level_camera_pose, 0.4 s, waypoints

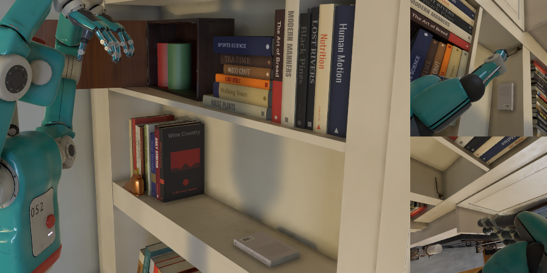R -203 49 900, 0 100 0, 98 0 -20, 63, tips 10 -8 81, 14 69 82, 3 70 83, -8 70 80, -19 69 68. L -212 49 1086, 0 100 0, -98 0 20, 20, tips 60 -39 56, 14 -69 82, 3 -70 83, -8 -70 80, -19 -69 68. Camera 1916, 0 22 98, 100 0 0
R449512475500600500598500480063t500500500i500500500m500500500r500500500l500500500 L447512521500600500402500520020t500500500i500500500m500500500r500500500l500500500

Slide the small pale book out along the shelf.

R449514475500600500598500480063 L447514521500600500402500520021l501500500
